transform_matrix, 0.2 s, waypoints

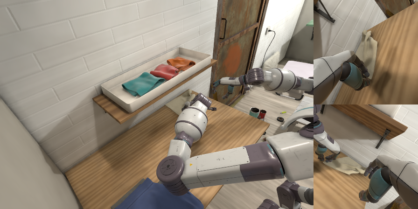R 700 -77 119, 31 17 -94, 89 31 35, 55, tips 21 21 153, 30 95 155, 6 96 155. L 732 192 25, 16 30 -94, -91 41 -2, 4, tips 21 -46 153, 30 -70 154, 6 -70 155. Base. Camera 48 755 844, 70 -36 -61, -53 -84 -11
right matrix: -0.344 0.887 0.308 0.700 0.938 0.306 0.165 -0.077 0.052 0.346 -0.937 0.119; gripper: 0.055; thumb: 0.021 0.021 0.153; index: 0.030 0.095 0.155; middle: 0.006 0.096 0.155
left matrix: -0.378 -0.912 0.158 0.732 -0.861 0.409 0.301 0.192 -0.339 -0.022 -0.941 0.025; gripper: 0.004; thumb: 0.021 -0.046 0.153; index: 0.030 -0.070 0.154; middle: 0.006 -0.070 0.155
base: 0.000 0.000 0.000

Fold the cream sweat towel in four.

right index: 0.030 0.096 0.155
left matrix: -0.380 -0.912 0.154 0.720 -0.860 0.410 0.303 0.190 -0.339 -0.017 -0.941 0.023; thumb: 0.022 -0.045 0.154
